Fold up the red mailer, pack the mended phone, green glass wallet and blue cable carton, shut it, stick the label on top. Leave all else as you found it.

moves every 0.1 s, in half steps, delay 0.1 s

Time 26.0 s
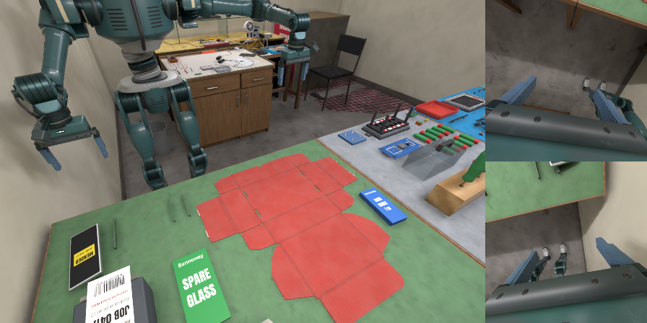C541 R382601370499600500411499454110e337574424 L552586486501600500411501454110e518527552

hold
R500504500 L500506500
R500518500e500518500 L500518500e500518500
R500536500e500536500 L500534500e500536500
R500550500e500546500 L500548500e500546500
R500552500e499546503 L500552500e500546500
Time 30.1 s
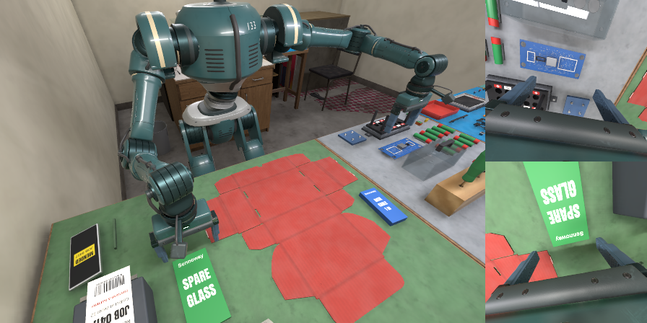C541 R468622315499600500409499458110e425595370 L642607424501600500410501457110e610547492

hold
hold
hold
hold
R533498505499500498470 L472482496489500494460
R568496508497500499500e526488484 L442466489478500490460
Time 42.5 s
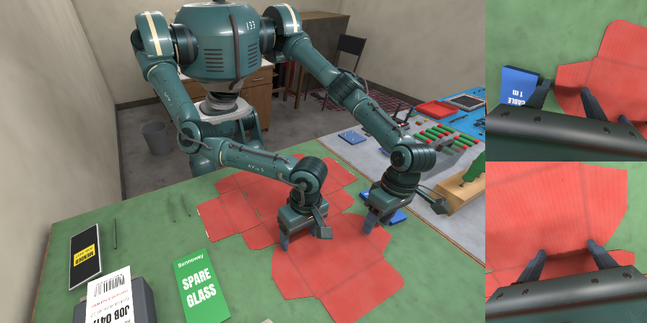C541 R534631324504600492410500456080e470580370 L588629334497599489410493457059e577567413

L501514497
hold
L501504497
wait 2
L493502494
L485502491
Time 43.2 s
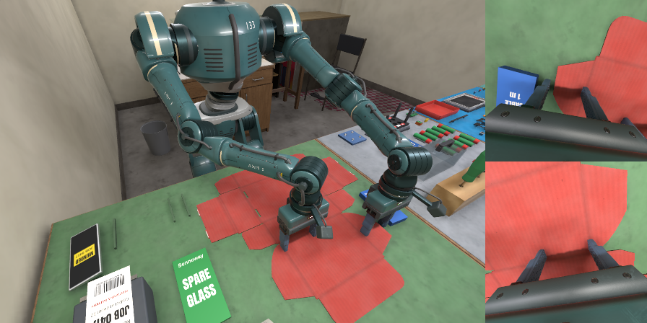C541 R534631324503600492410500456080e470580370 L588631334498599489410493457059e576567413

L482500490
L488500492
L490498493
L490492493
L488480492498500505500
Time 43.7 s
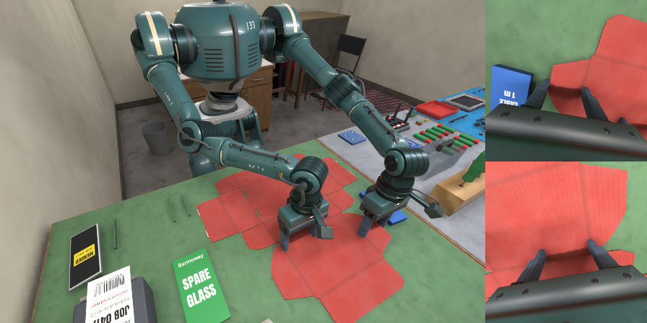C541 R534631324503600492410500456080e470580370 L586631333499599489410494456061e575567412

L483468492497502508500
L477462489496502511500e514486502
L471462485496502511500
L464464484494502511500
L458468480494502511500
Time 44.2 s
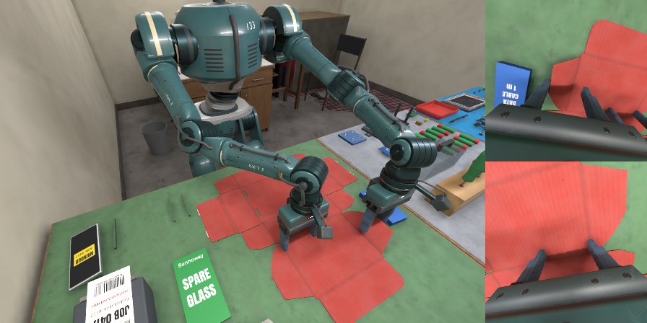C541 R534631324503600492410500456080e470580370 L583623331494599487411489457061e578564412

L457478478495502513500
L455482479497502512500
L457490478496502511500
L463494482495502509500
L502492499493502514500
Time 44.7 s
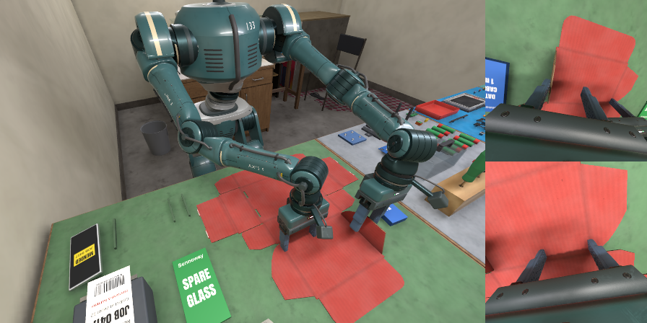C541 R534631324503600492410500456080e470580370 L573616326485597483411479458060e575563410

L541490516489502523500
L564498528488502527500
L564508528488502526500
L553526524491502519500
L543540517495502513500
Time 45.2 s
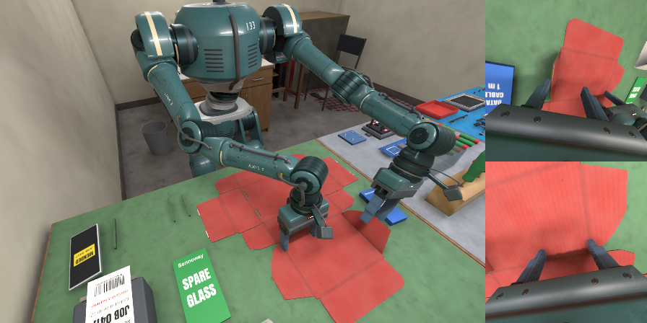C541 R534631324503600492410500456080e470580370 L581615331467591475416460463059e583567417

L521538508499500507500
L504524500499498503489
L493514494502498499500
L490512493501496497478
L487510491501496497500
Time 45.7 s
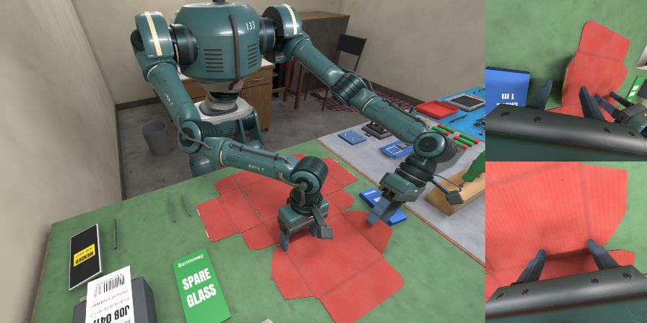C541 R534631324503600492410500456080e470580370 L586622333462588473419454464048e583569419

L490510492504496498483
L489508490
L490508492501498497473
L491508495
L497504497
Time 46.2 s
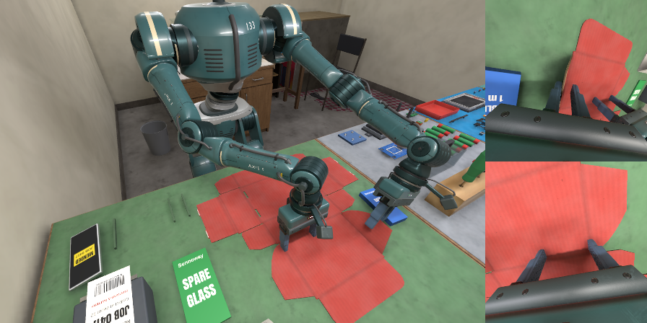C541 R534631324503600492410500456080e470580370 L583624331465589473419456461014e581570418

hold
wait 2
R500514500
R498494501
R495474504497500497520
R484466523489500494500
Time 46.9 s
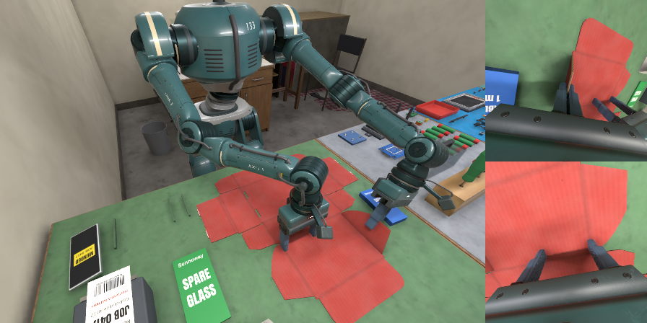C541 R534630325503600492410500456080e470580369 L582624331465590473419456461002e581570418

R473478546483500492500
R460490562478500490500
R456496576474500488500e409572533
R450500587471500485500
R444500598466500485500
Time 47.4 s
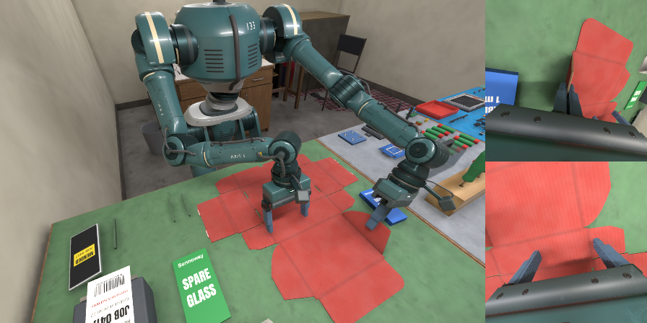C541 R527625336511596476410500456100e453595374 L582624331465589473419456461002e581570418

R440498605464500484500
R441498606466500483500
R443500601466500485500
R454508583473500488500
R468518559481500491500e444508532
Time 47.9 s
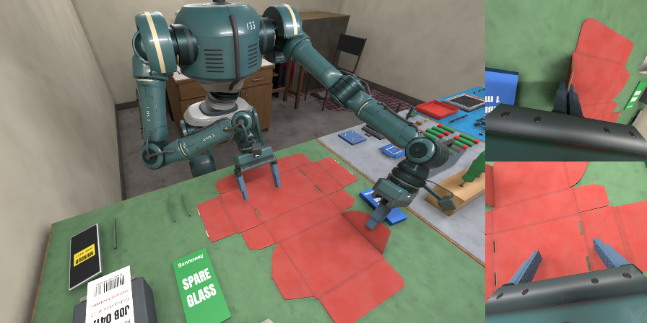C541 R512624363525582449410500456100e428608388 L582624331465589473419456461002e581570418

R483530530489500494500
R493534510
R498526501
R500514500
hold
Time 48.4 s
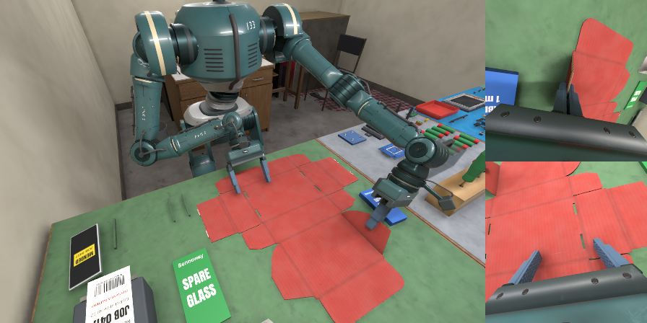C541 R507629371529575440410500456100e420609393 L582624331465589472419456461002e581570418

hold
L500486504482502504500
L499468512461504507500
L499456518449506508500e556554602
L498452521449508508500
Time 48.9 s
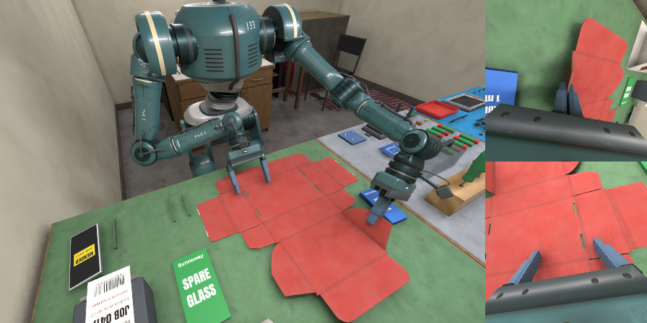C541 R507629371530574440410500456100e420609393 L582620332463582457420448471002e586575426

L494454525448512506500
L491456528447516505500
L487458534446518503500
L485460535448520502500
L483460539448522502500
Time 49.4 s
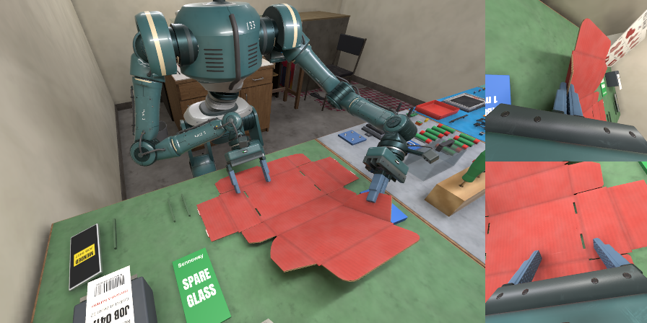C541 R507629371530574440411500455100e419609393 L581608339455552427420440507002e592587450

L483462539450524501500
L482466541449526499500
L482472541450528497500
L480478542452530496500
L481480544454532495500
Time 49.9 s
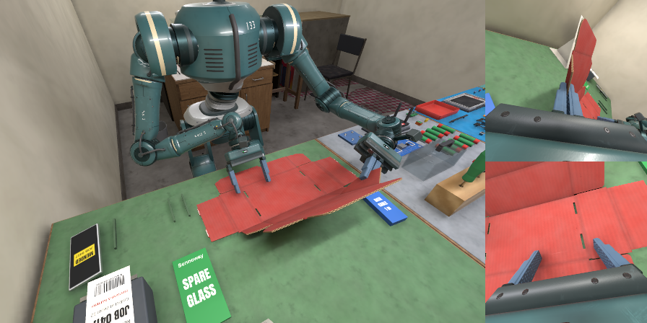C541 R507629371530574440411500455100e419609393 L577598350440517422425455548002e586596462

L481482544455534492500
L481484544456536491500
L480488542457536489500
L481492540458538486500
L481496540462540484500
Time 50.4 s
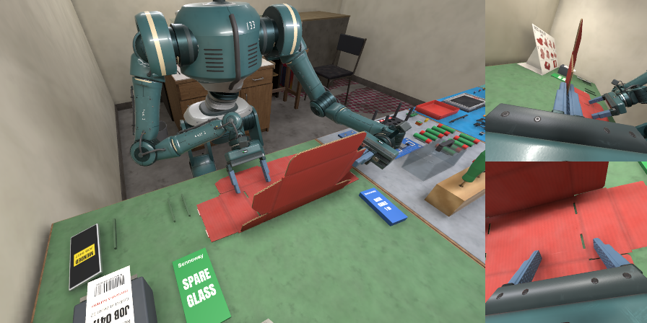C541 R507629371530574440411500455100e419609393 L572594361419494441442487580002e581600460

L481498540463540482500
L480502538464540479500
L479504536467540476500
L479506536470540474500e519472469
L481508535471540471500e529466476
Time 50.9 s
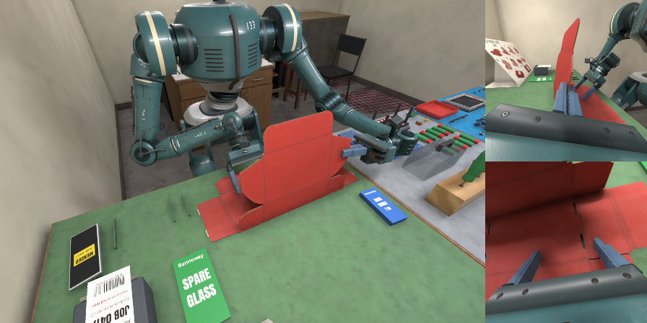C541 R507629371530574440410500455100e419609393 L567594371403497475475524594002e583596451

L480510533472538469500e533464485
L480514533474536468500e535462495
L478518534474534463500e537462503
R500514500 L477520535475534461500e539460508
L479520532476530463500e537460509
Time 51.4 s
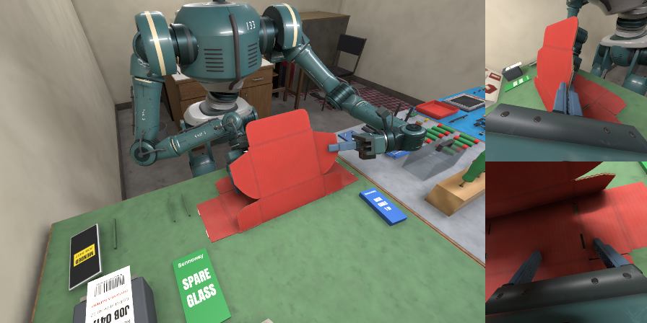C541 R507629371530574440411500455100e419609393 L562597380403524507518548586002e591587448

L480520529479528464500e531464510
L488514521486520474500e518478505
L494508511491512486500
hold
hold
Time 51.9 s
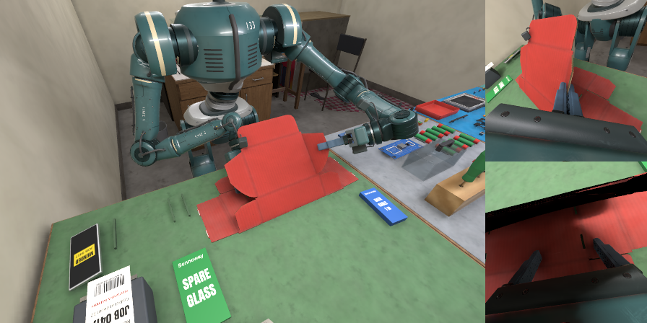C541 R507629371530574440411500455100e419609393 L558601386414548518544552573002e597580450

hold
L509492487512488516500
L518484472524474533500
L523482463531466539500
L524484460531464539500
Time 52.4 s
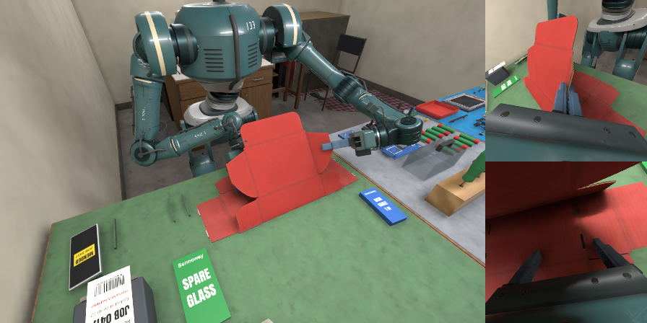C541 R507629371530574440411500455100e419609393 L560599382406532512527550582002e596581449

L524486460530462537500
L525488458532462536523
L523490454536462530500
L524494452540462525500e500508515
L527494453543462522500
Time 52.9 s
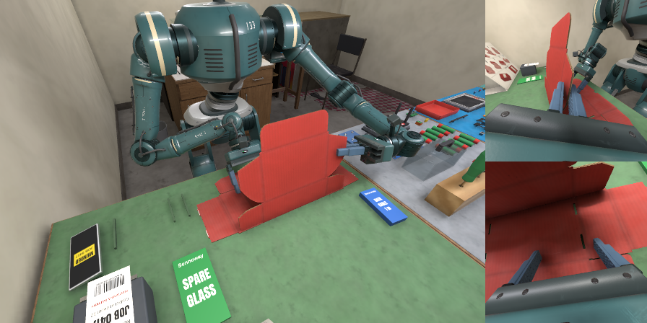C541 R507629371530574440411500455100e419609393 L565595373401503487489529595011e593585450

L527498454546464518500
L532498459545468512500
L540500468544474504500
L554504484542482491500
L562506500542492481540
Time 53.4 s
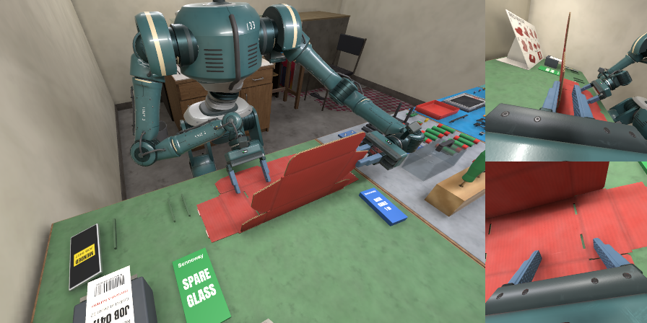C541 R507629371530574440411500455100e419609393 L575594362410503457457485589025e595585455

L552506522535498471540
R500510500 L528508542525502464540e537452542
R503494501505498502500 L491512570510508456500e537456580
R507474501504494505460 L459514594499512450500e534454603
R519468493503474507500 L440518600497514446500
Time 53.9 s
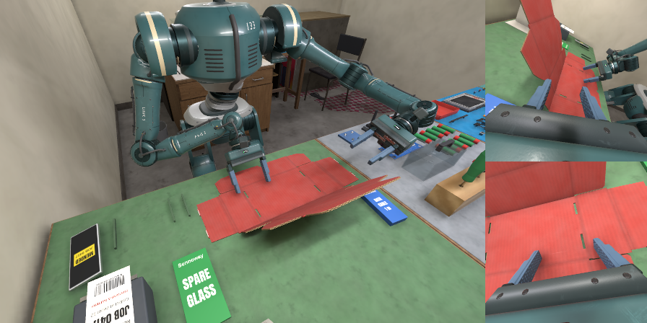C541 R507628371530576442411500454100e420609393 L581596373417540461451481585061e605573464

R529480487505452511500 L433520595498514444500
R535494481506436513500 L425530576503512444500
R538498482507430515500e490454430 L418540560510510445500
R538500482505428515500 L411550546515506447500
R536500483505428515500 L409556531519502445500
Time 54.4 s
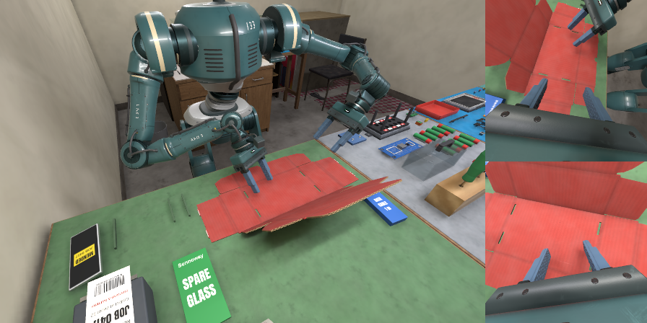C541 R516624367544582463444494418060e420602380 L562604394444578471455501589069e609561483

R535500484507428515500 L408556525519500445500
R535500484507428515500 L410554520518498443500
R532500483506428517500 L412554519520496442500
R530500484506428517500 L414552518519496445500
R528502485507432515500 L438554513512498459500
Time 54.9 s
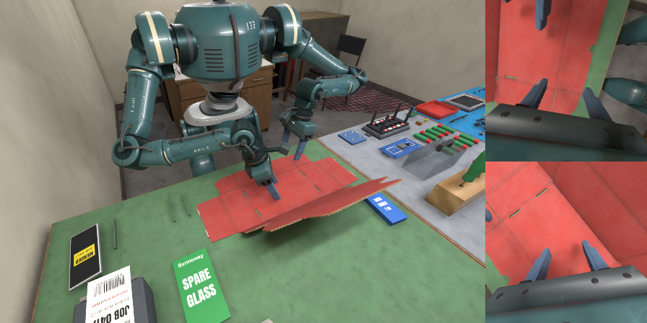C541 R525625363544590498506495400060e425589365 L537619400489599488456506590069e602576458

R523508487505442511500 L468558508505498478500
R515520493502460508500 L489554505503498492500
R507530497500478504500 L496542502
R502538499501490502500 L500524500
R500538500 L500512500
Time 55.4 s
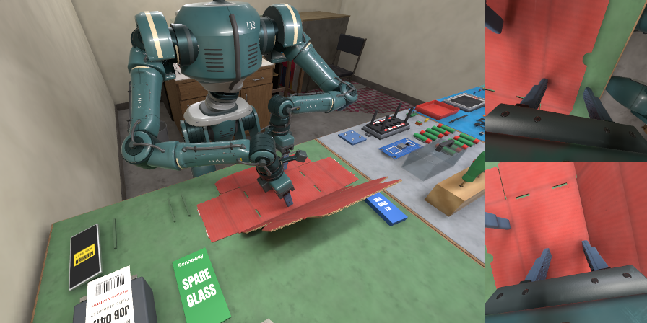C541 R529629360534593516543500410060e436583360 L531631401504600492456509590069e591585445

R500528500
R500530500
hold
hold
L499506489
L502504479
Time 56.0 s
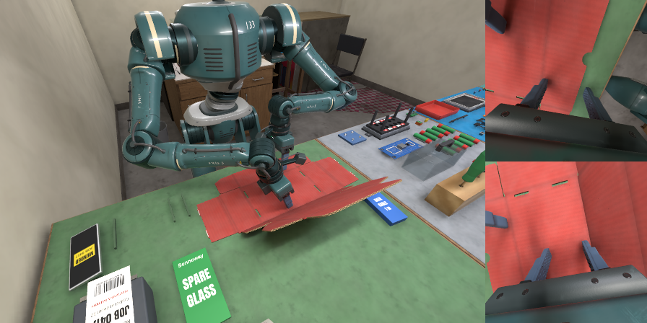C541 R529630360534592517544500410060e437584361 L531631401504600493456508590069e591585445

L504502472
L508502470
L508498479
L507492486
L508480483
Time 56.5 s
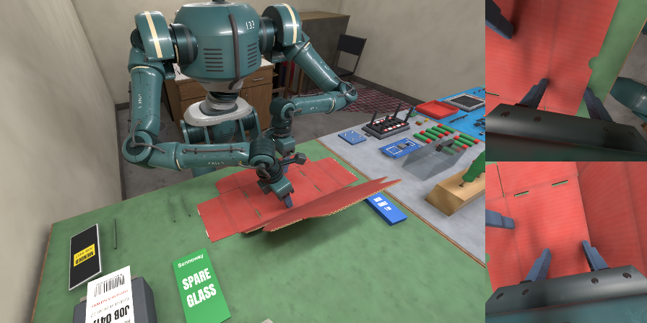C541 R529630360534592517544500410060e437584361 L531631398503600494457507590071e591585443

L509468481
L511460475
L512456473
L515458465495500503500
L516462459494500505500
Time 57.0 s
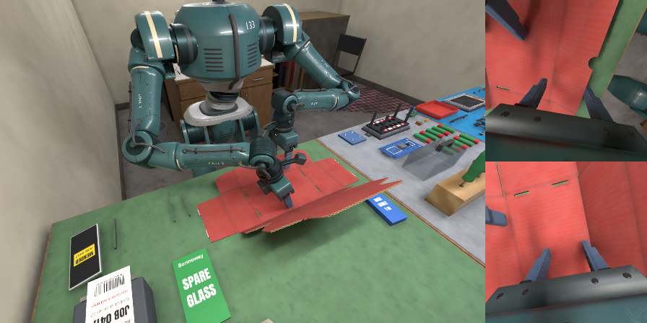C541 R529630360534592517544500410060e437584361 L532624396503600494457507590071e591582441

L521468455494498505500
L522476452492498506500
L523484450492498506500
L524490452493498508500
L524496452493500508500
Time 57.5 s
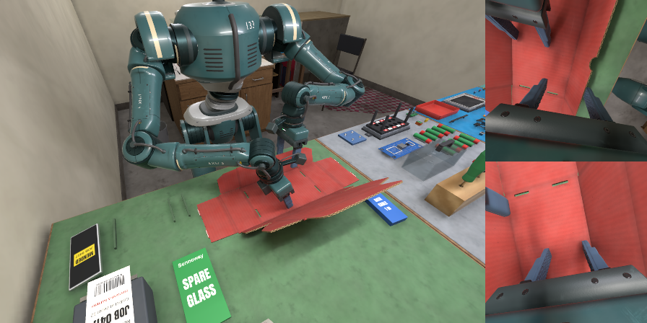C541 R529630360534592517544500410060e437584361 L536616388499600491456508590070e593578439

L523504454494500507500
L522510457494500507500
L521514459494500507500
L520518462
L517522466
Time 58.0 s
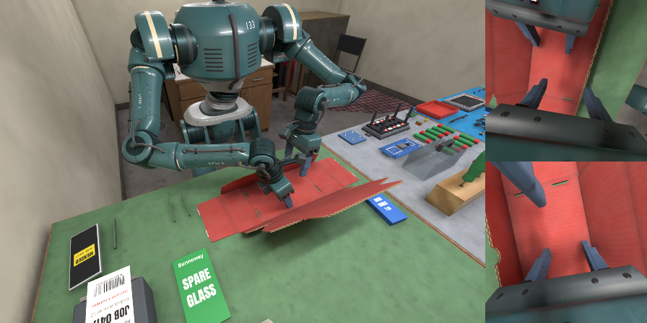C541 R529630360534592517544500410060e437584361 L541617378492599487456508589070e594577439

L511518477
L508510488498500501500
hold
L504504494
hold
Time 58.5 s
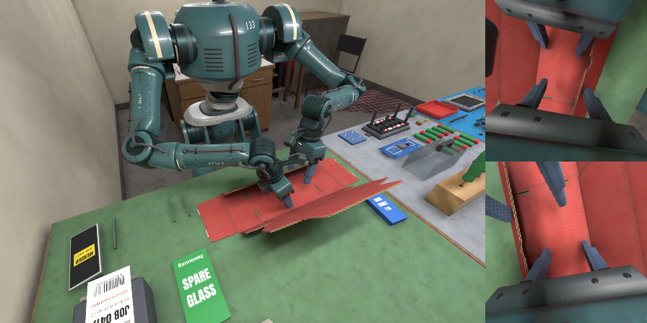C541 R529630360534592517544500410060e437584361 L543619374491599486456508589069e594577439

hold
hold
L494484520501500497500
L485468544
L481468559499498503500
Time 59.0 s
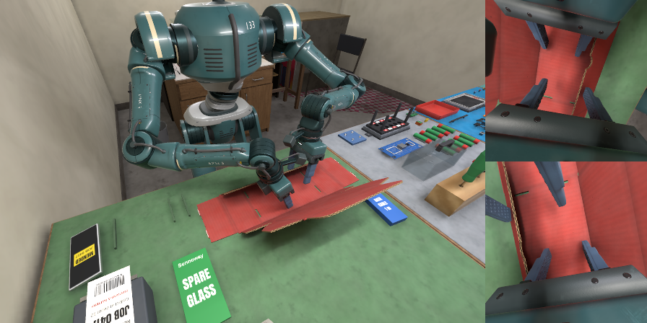C541 R529630360534592517544500410060e437584361 L542618375492599487456508589069e594577439

L483476563499494512490
L494478562504478522500
L507476558507462530460
L517480556513448534460
L522486552519442535460
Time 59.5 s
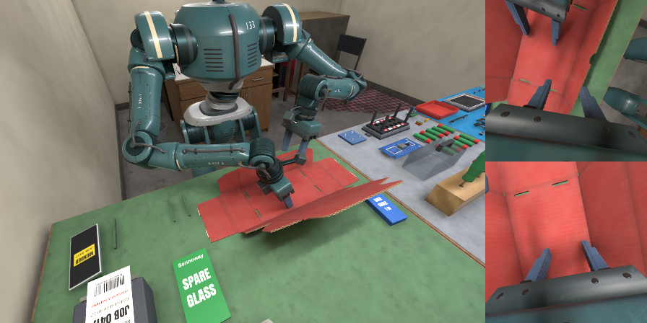C541 R529630360534592517544500410060e437584361 L539611391482597486442501582051e599577451

L523496545522438534460
L523504540522438529467
L521508536522438529500
L523510536522436529500
L523512536524438529500e515454581
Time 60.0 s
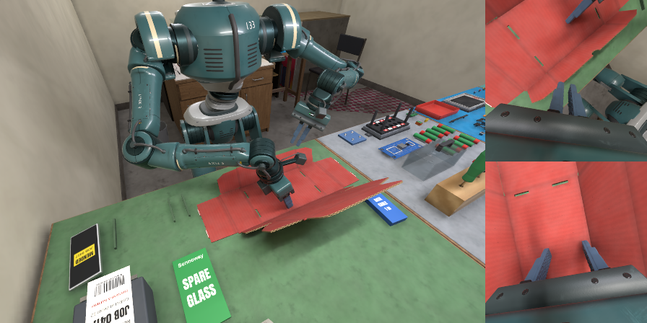C541 R529630360534592517544500410060e437584361 L544609404461591486412469537006e605574473

L522512534524438529500
L523512531522440528500
L524516529521444526500
L523532516516456526500
L522550499508470523500
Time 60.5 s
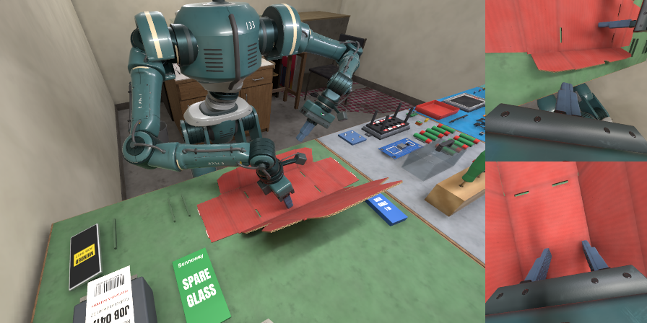C541 R529630360534592517544500410060e437584361 L550612413449583478419445479000e607559493

L521568484500484520500
L519572474496494515500
L524540462496500511500
L528500452
L522476443
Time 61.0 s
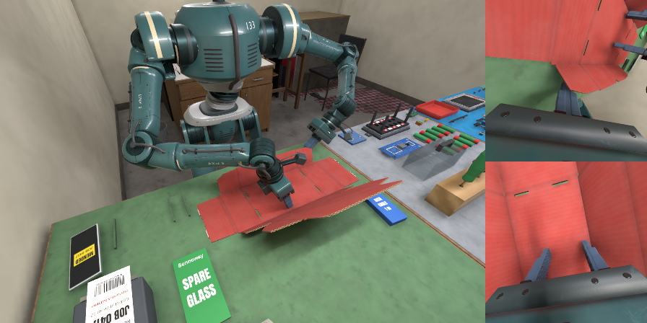C541 R529630360534592517544500410060e437584361 L555626409439574471433433468000e605564495

L507474439501500497500
L489478439
L473482442
L460488452
L450494464
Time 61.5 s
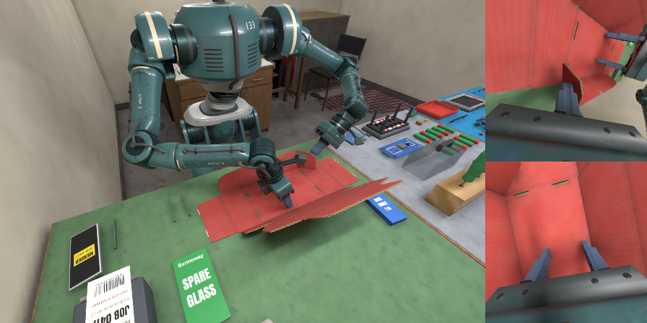C541 R529630360534592517544500410060e437584361 L555620395440575471433433468000e604573483

L449502480
L455506488
L472508496
L493502494502500499500
L531488481506500489500
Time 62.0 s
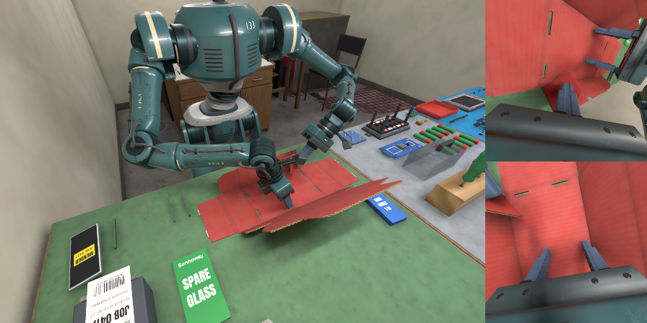C541 R529630360534592517544500410060e437584361 L544620389440574471433433468000e601579476

L559474462511500475500
L575470448511498466500
L580476443505498463500
L584486439496496458500
L588496433491494456500
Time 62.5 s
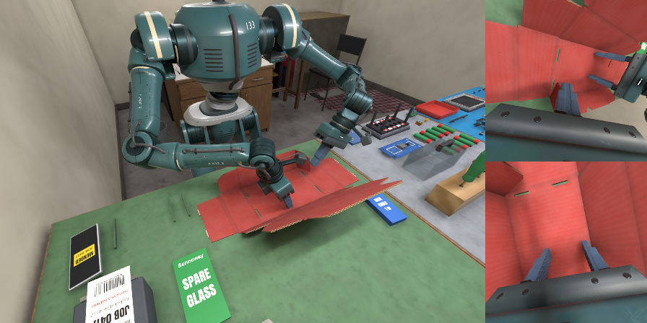C541 R529630360534592517544500410060e437584361 L558614380458587475420452464000e603576464

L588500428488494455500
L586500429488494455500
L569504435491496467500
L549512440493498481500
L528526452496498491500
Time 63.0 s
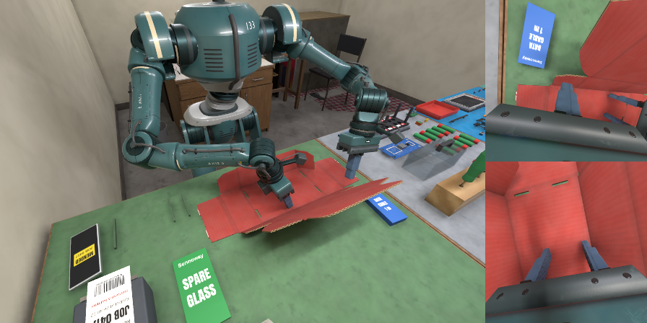C541 R529630360534592517544500410060e437584361 L579613363494594467409481462000e602573453

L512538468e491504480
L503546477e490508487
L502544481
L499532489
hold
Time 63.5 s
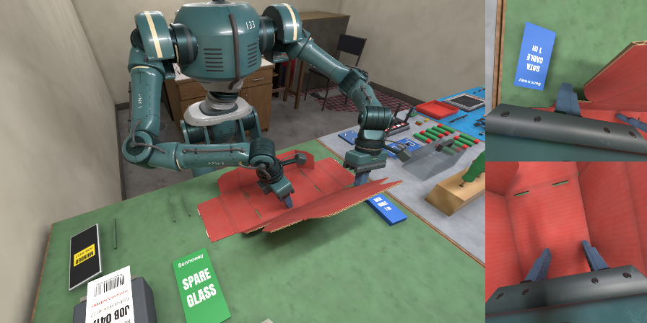C541 R529630360534592517544500410060e437584361 L583622355498594465409484462000e599575447

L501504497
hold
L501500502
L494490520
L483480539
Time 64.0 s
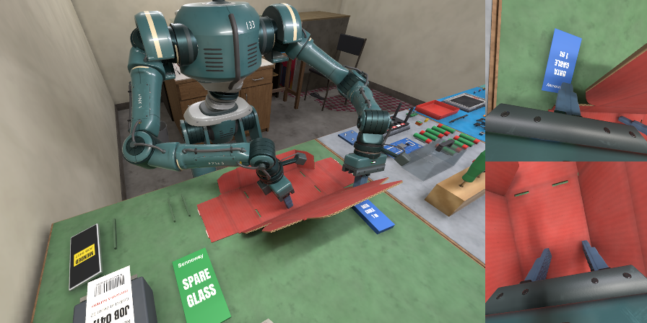C541 R529630360534592517544500410060e437584361 L583623355498594465409484462000e599575447

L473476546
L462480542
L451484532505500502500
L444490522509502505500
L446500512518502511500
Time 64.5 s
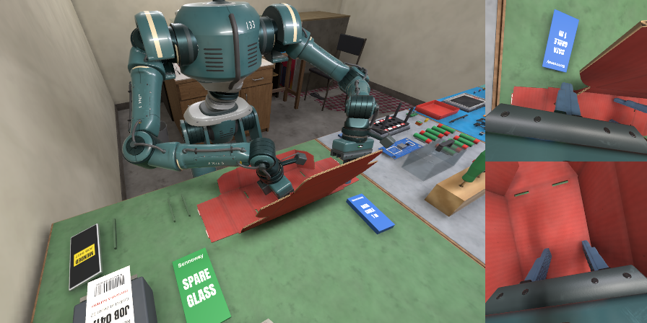C541 R529630360534592517544500410060e437584361 L575617365499594466409485461000e602574453

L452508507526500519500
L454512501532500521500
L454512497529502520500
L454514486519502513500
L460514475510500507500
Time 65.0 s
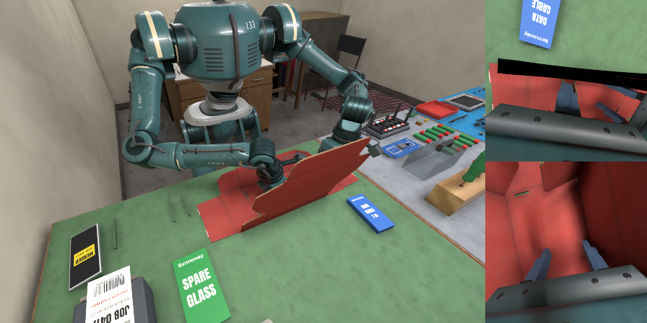C541 R529630360534592517544500410060e437584361 L562618367485598486411480458000e597576443

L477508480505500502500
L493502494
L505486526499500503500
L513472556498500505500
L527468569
